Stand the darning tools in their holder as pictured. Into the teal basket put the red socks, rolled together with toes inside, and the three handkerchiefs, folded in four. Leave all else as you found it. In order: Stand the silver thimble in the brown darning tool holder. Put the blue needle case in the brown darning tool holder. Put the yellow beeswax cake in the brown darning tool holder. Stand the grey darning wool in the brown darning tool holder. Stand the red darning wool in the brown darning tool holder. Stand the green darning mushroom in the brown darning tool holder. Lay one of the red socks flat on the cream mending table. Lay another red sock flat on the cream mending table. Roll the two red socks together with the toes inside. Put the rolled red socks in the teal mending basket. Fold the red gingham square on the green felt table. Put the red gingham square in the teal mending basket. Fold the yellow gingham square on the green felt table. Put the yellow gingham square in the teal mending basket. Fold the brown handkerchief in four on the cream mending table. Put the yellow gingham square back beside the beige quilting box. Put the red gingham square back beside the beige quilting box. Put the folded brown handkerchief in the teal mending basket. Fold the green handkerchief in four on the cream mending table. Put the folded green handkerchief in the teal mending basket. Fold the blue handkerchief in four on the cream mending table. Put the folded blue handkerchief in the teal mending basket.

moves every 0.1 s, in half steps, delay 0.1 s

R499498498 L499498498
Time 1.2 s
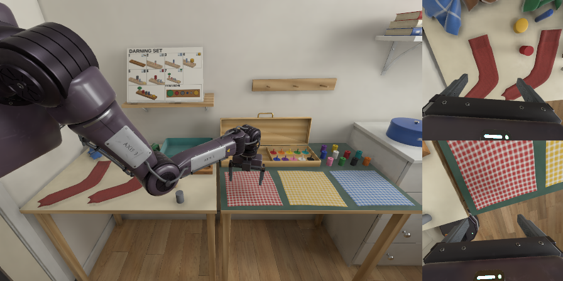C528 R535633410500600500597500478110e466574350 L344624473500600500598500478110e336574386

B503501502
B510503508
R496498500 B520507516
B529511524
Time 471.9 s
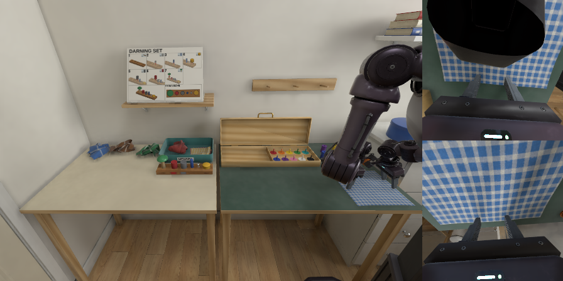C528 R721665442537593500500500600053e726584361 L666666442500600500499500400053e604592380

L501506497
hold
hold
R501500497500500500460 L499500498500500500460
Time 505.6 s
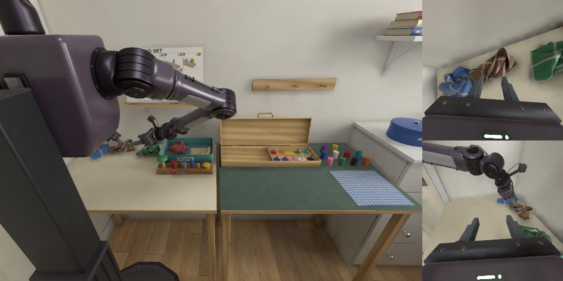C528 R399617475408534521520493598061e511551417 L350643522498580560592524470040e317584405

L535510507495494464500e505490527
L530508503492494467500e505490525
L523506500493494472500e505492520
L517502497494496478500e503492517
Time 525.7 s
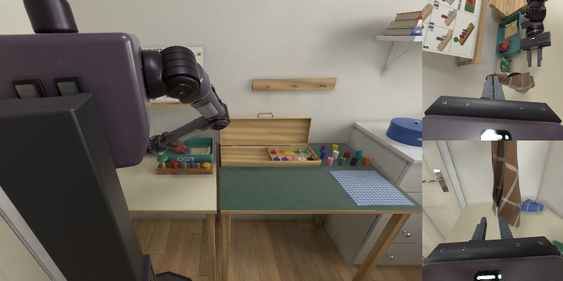C528 R381626461402521504504500600026e506567428 L362568468548560564502572431002e305549358

hold
hold
hold
hold
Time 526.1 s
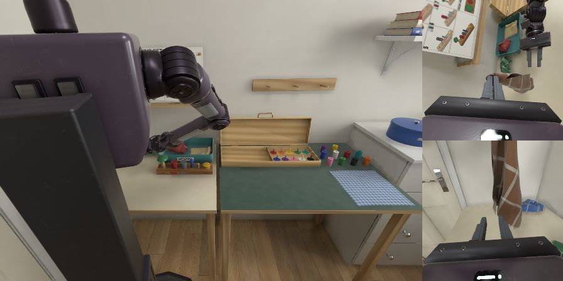C528 R381625461402521504504500600026e506566428 L363568468548560564502572431002e305549358

hold
R503498498
hold
hold
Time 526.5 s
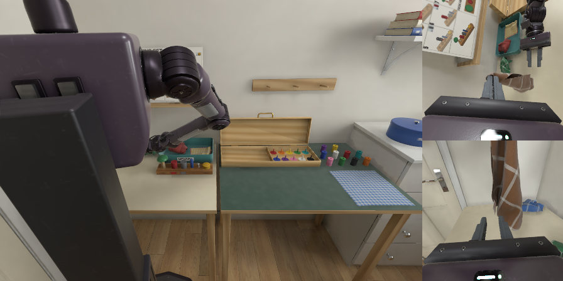C528 R381625461402521504504500600026e507566428 L363568468548560564502572431002e305549358

hold
hold
hold
hold
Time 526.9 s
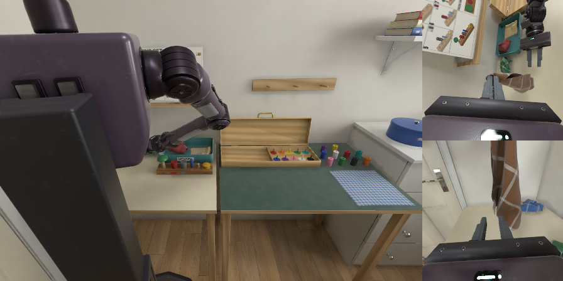C528 R381625461402521504504500600026e507566428 L363568468548560564502572431002e305549358

hold
hold
hold
hold
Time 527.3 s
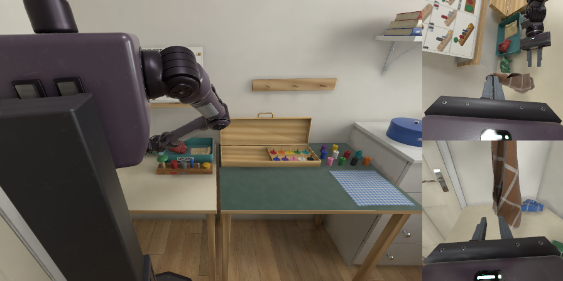C528 R381625461402521504504500600026e507566428 L363568468548560564502572431002e305549358

hold
hold
hold
hold
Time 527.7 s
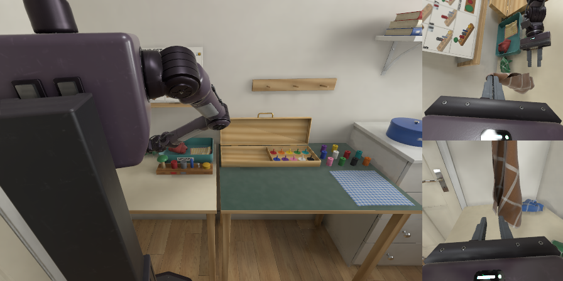C528 R381625461402521504504500600026e507566428 L363568468548560564502572431002e305549358

hold
hold
hold
hold
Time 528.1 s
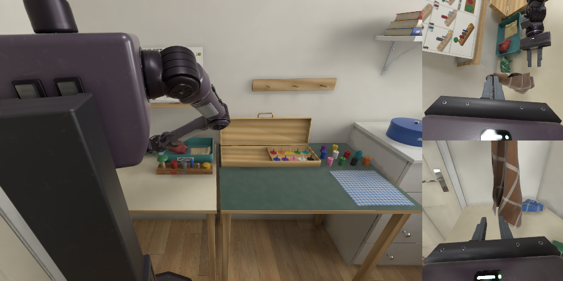C528 R381625461402521504504500600026e507566428 L363568468548560564502572431002e305549358

hold
hold
hold
hold
hold
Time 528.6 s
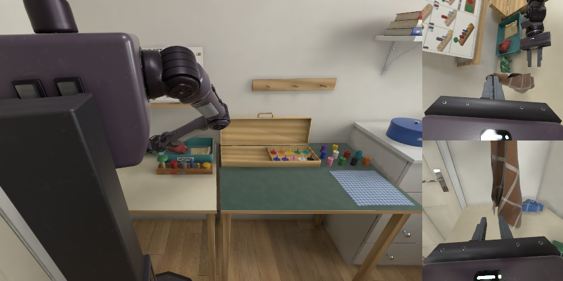C528 R381625461402521504504500600026e507566428 L363568468548560564502572431002e305549358

hold
hold
hold
hold
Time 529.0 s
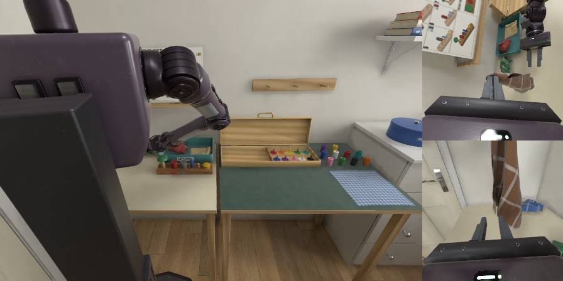C528 R381625461402521504504500600026e507566428 L363568468548560564502572431002e305549358

hold
hold
R479504503498492501494
R457510507496482500500
R450508502496480500500
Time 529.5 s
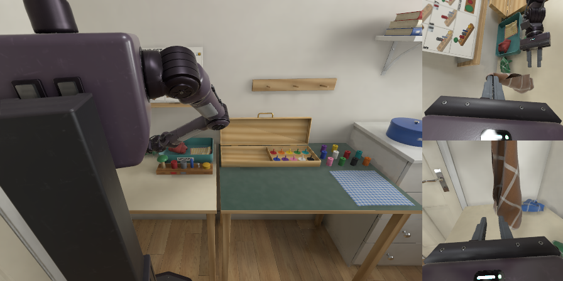C528 R380626462402521502502500600026e504567429 L363567468548560564502572431002e305549358

R455508494497486499500 L499498498
R463506492499492498500
R473504493
R479502496
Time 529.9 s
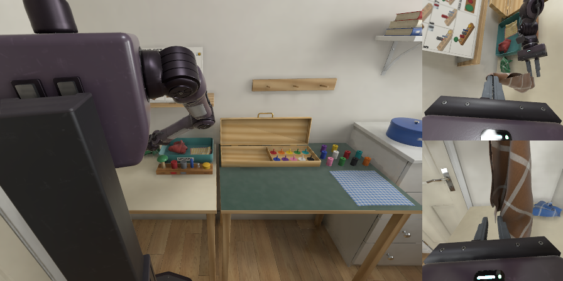C528 R369628462403521490491503600020e491567432 L362568469548560564502572431002e305549358

R484502496
hold
hold
hold
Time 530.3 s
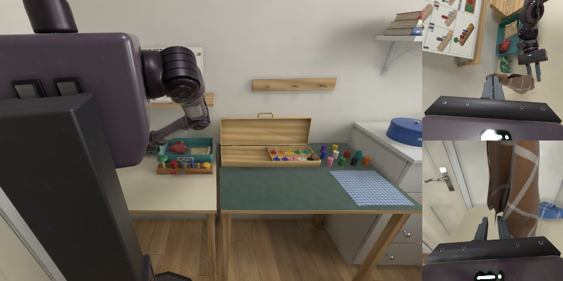C528 R365629461403522490490503599020e487568432 L363567468548560564502572431002e305549358

hold
hold
hold
hold
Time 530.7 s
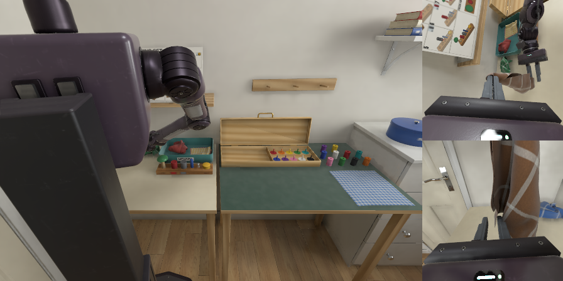C528 R365629461403522490491503600020e487568432 L363567468548560564502572431002e305549358

hold
hold
hold
hold
hold
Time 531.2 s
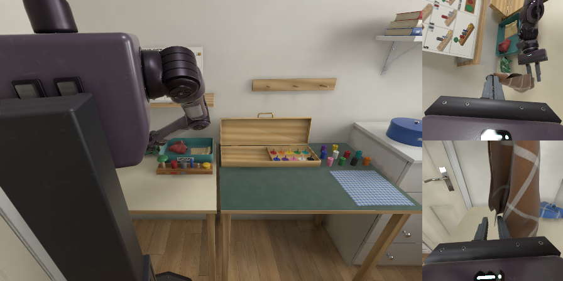C528 R365629461403522490491503600020e487568432 L363567468548560564502572431002e305549358

hold
hold
hold
hold
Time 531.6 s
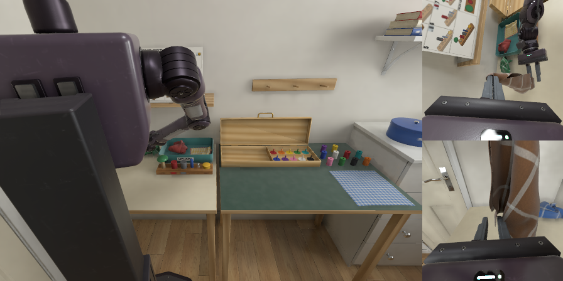C528 R365629461403522490491503600020e487568432 L363567468548560564502572431002e305549358

hold
hold
R502498499501500502480
hold
R501498502
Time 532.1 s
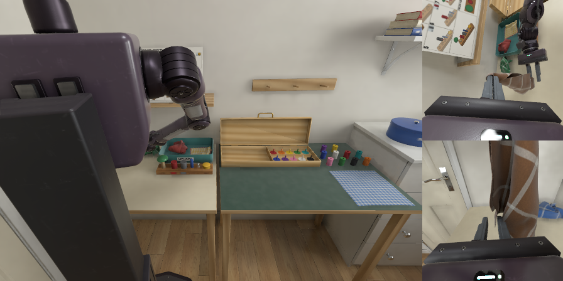C528 R365629461403521490490503600020e487568432 L363567468548560564502572431002e305549358

R502498503
R502498503
hold
hold
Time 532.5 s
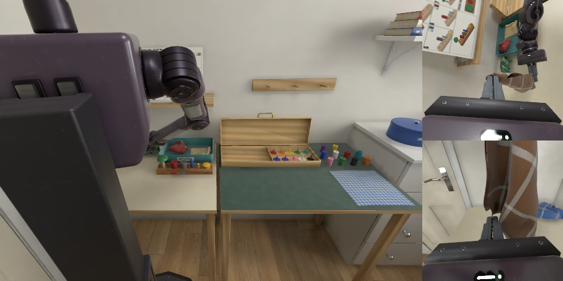C528 R365629462403521490490502600002e487568432 L363567468548560564502572431002e305549358

R503498498
hold
hold
hold
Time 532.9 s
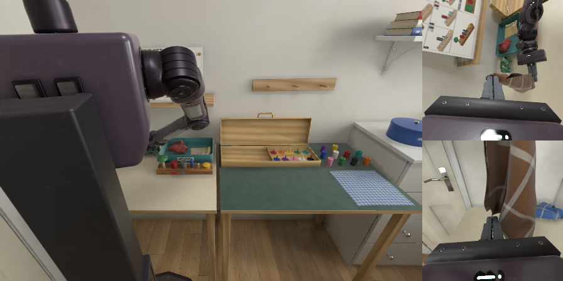C528 R365629462403521490490502600002e487568432 L363567468548560564502572431002e305549358

hold
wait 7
R503498498
R511498496501502495500 L497502495497498502500
R521498492503504489500e524482514 L489506490495498503500
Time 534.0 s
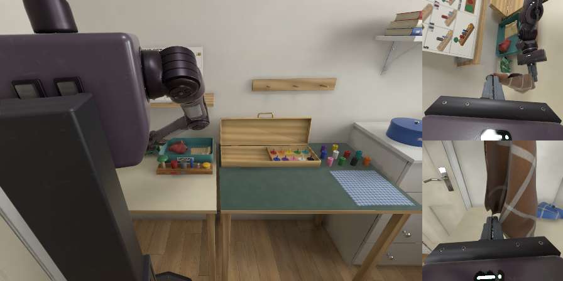C528 R365629462403521490490502600002e487568432 L363567468548560564502572431002e305549358

R528498488503504485500e531478514 L487508487493498504500
R530498487504504484500 L485510486494498506500
R532496488505504481500 L483514487492496507500
R534494487506504478500 L482516485491496505500
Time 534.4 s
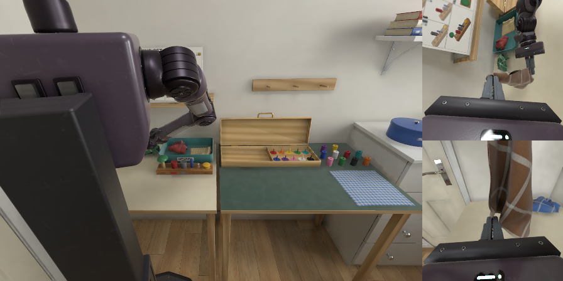C528 R370629460405532494494501600002e494564434 L359569466545564562501569428002e304547357

R534492487506504478500 L481518483491496505500
R535494484507506477500 L480520482490496506500
R535492484506506475500 L482524481490496506500
R535488484506506475500 L482524481491496508500
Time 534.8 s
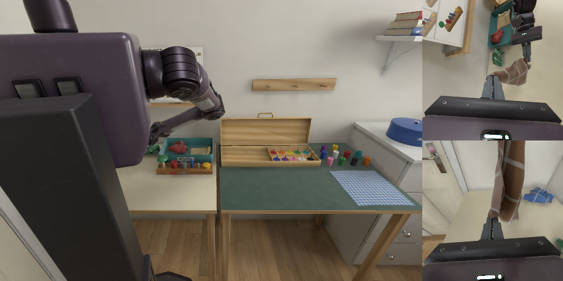C528 R377628457412547499498497600002e502559436 L355574463540570558501564423002e304546356

R536486486508506474500 L482526481489496509500
R535486484507506473500 L482530481488496507500
R535486484507506473500 L483532480488496507500
R535484484507508473500e500470516 L484532477488496507500
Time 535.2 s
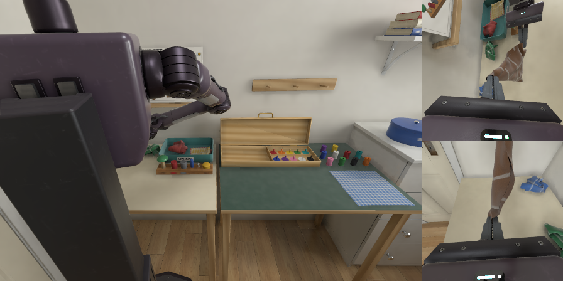C528 R385626454423564506501492600002e508553438 L350580460535577554500557418002e303544355

R532482483507508473500 L485532479488494507500
R530482484506506471500 L485534479488494507500
R528480484506506471500 L490536478489496509500
R526480485507506473500 L491536480489496509500
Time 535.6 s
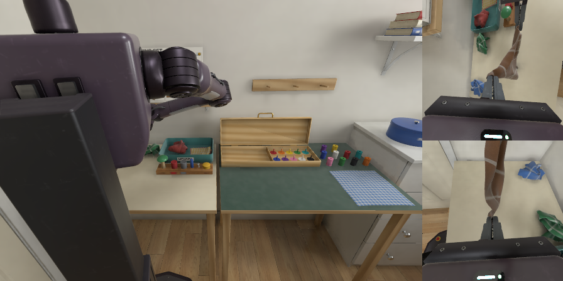C528 R392622451439578514504486599002e508547441 L346588455529583547501549413002e303544354

R524480486507506473500 L492536479490496506500e500498504
R524480486507508473500 L492536479490496506500e497492502
R521478485508508474500 L495534480490496506500e500498507
R517478485506506475500 L498532480490496506500
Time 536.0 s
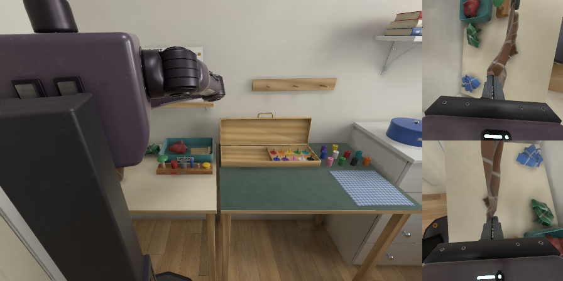C528 R397618448457588521506479598002e501543445 L344596451523588541501542409002e302543354

R515480486505506476500 L499532482491496508500
R513482487506506478500 L499532482491496508500
R512482488505506481500e437464516 L501530483491496505500
R510482489503504482500e437454516 L503528485493496504500e502502508
